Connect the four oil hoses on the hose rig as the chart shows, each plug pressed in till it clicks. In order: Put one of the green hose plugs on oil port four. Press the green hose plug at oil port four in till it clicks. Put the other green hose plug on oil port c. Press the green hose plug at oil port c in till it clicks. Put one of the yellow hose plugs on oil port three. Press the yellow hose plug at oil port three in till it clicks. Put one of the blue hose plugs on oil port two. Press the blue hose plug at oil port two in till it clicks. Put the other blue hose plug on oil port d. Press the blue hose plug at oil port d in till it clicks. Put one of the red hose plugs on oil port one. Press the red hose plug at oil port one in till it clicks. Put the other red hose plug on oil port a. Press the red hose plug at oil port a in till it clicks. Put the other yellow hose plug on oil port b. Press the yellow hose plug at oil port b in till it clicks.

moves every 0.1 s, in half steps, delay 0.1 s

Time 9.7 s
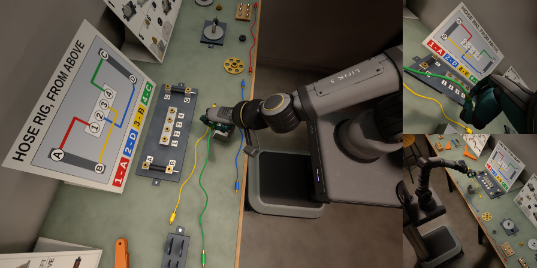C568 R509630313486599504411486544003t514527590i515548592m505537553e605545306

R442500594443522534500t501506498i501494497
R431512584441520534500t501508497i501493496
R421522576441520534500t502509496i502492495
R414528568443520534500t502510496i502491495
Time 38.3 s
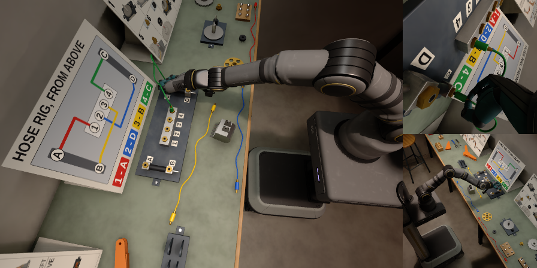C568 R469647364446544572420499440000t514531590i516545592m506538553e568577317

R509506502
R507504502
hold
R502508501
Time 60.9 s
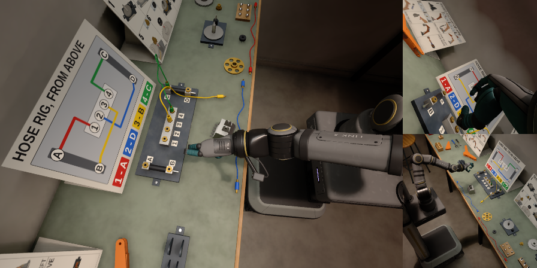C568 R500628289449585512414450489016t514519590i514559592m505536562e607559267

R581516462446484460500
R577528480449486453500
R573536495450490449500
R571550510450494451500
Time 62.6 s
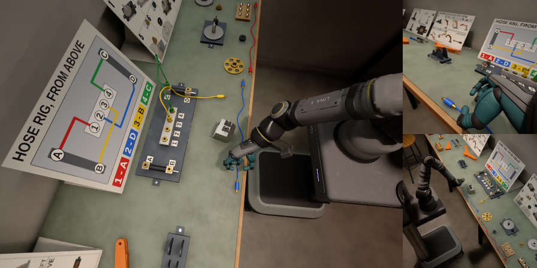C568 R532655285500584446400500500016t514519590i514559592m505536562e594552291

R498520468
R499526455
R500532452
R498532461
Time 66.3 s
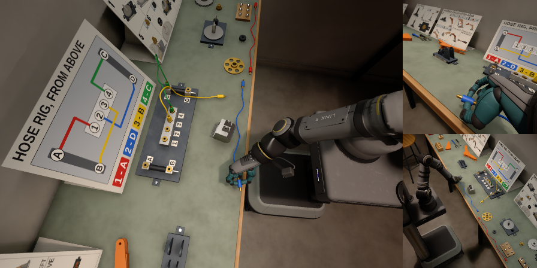C568 R531655275499588452400498499002t514527590i517547591m506538553e599550289

R491402523578498507500
R489404528586500506500
R487406530592500505500
R486412533595498500500
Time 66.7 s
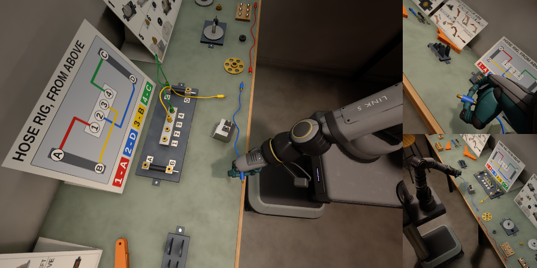C568 R530639280495600492400494496002t514527590i517547591m506538553e615543302

R480420536597498498500
R475426540594496496500
R472432542590494497500
R468434545586490496500
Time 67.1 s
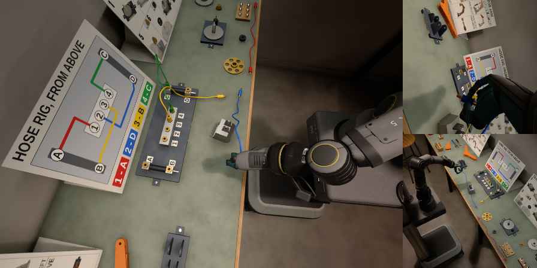C568 R527625288494588546400497493002t514527590i517547591m506538553e616543301

R466442550580488496500
R458450554571484496500
R450462561561480497500
R442472563555476496500e472510489
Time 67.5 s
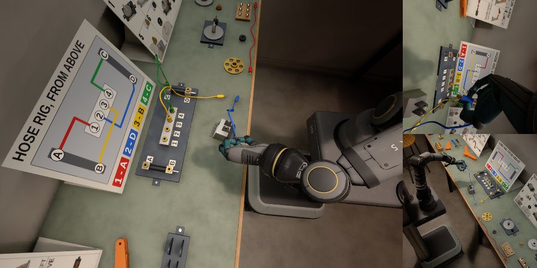C568 R521613297490557581401503486002t514527590i517547591m506538553e612544295

R434484565545474499500t503511495
R428496564535472501500
R420516558519472503500
R414534551505474505500
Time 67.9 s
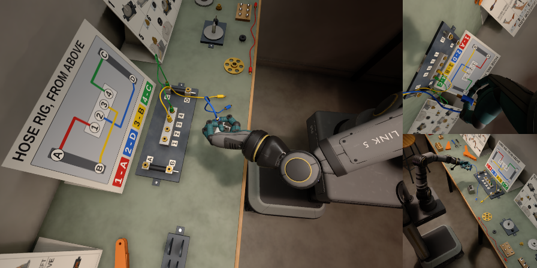C568 R509609308478532592404510473002t515527590i517547591m506538553e607546292

R407558541491476504500
R403576531481478505500
R403592525476482504500
R405600523476486502500
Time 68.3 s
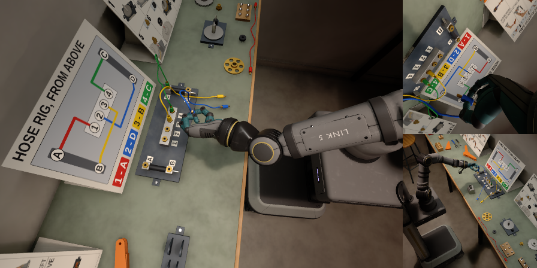C568 R493617315464531588409507460002t515527590i517547591m506538553e597552288

R416602520480490501500
R431598520484492500500
R451588517
R467574517
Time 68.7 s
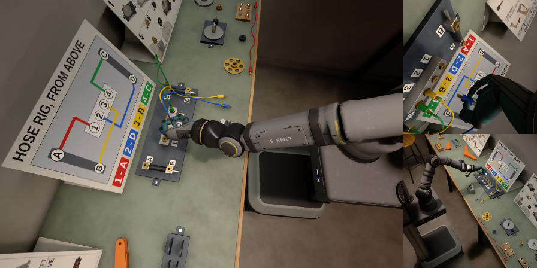C568 R478634318459540582411502454002t515527590i517547591m506538553e581563287

R481554513496498501500
R490536511
R496518507
hold
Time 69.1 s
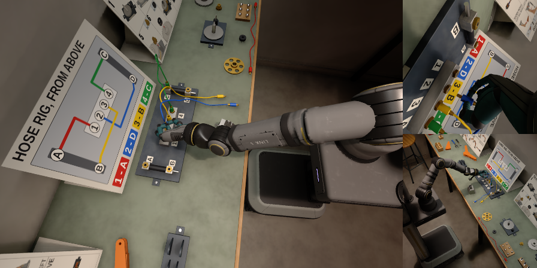C568 R473645321458542580412501453002t515527590i517547591m506538553e574571289

hold
R501500502
hold
R501500502
R501502502499500502500
R499506502495500503500t503511495
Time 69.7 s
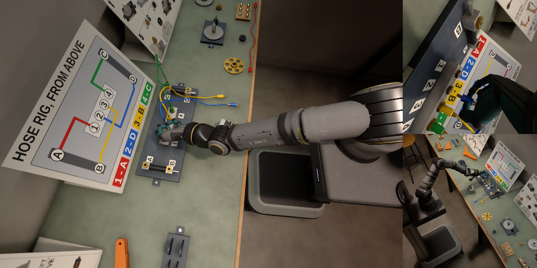C568 R473646321457543580412500453002t515527590i517547591m506538553e574571290

R497510503493500504500
R497512503493500504500
R499512502495500503500
R499510502
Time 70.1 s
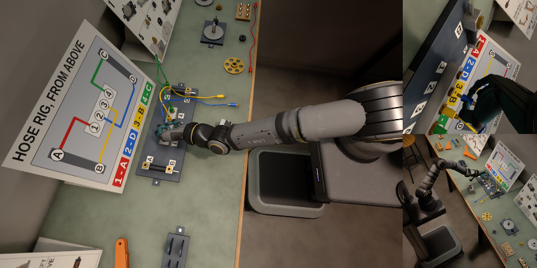C568 R472647321457544578412497453002t516527590i517547592m506538553e573572291

hold
R501502502
hold
hold
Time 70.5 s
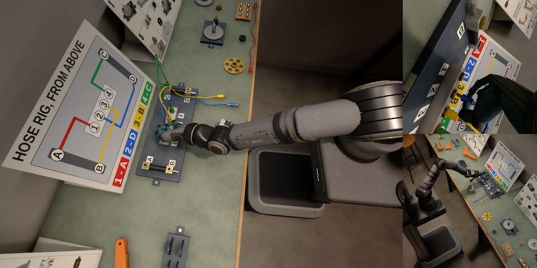C568 R472649321456545578412496453002t516527590i517547592m506538553e572573291

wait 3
R501500502
R501502502
R501504502
R501506502
R501506502
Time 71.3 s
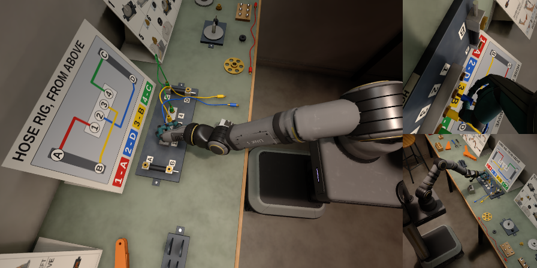C568 R472649322456545578412496453002t516527590i517547592m506538553e572573292

R501506502
Re498506494
hold
hold
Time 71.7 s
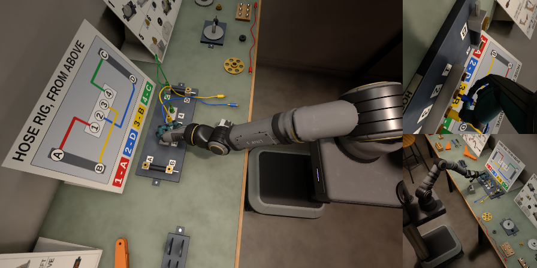C568 R472650322456545578412496453002t516527590i517547592m506538553e572573291

hold
R500504500
R500508500
R500510500
R498512501
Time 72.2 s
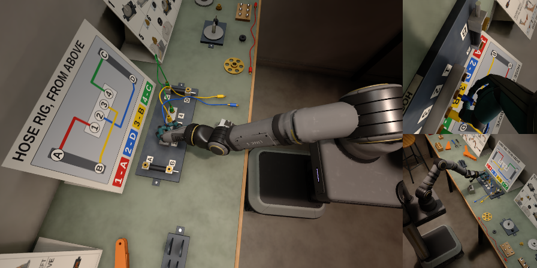C568 R472650322456545578412496453002t516527590i517547592m506538553e572574291

R499514502
R499514502
hold
hold
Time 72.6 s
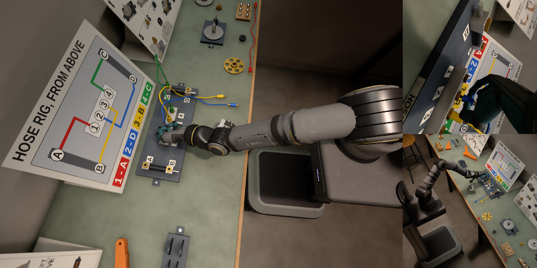C568 R472651321456545578412495453002t515527590i517547592m506538553e571574291

hold
R501506502t503508497i500492495
R501504502t501502500i500497499
R501502502t500499500i500501500
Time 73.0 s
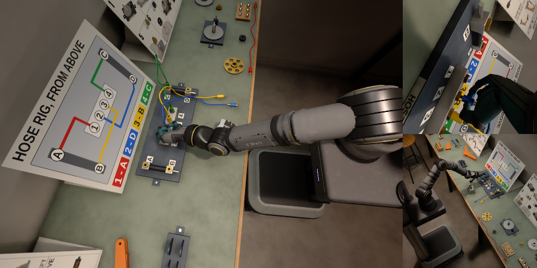C568 R472651321456545578412495453002t515527590i517547591m506538553e571574291

R501500502t500499500i501501500
Rt500498500i500502500
R499496502t500497500i500502500
R501490502501500498500t500495501i500506500m500500502
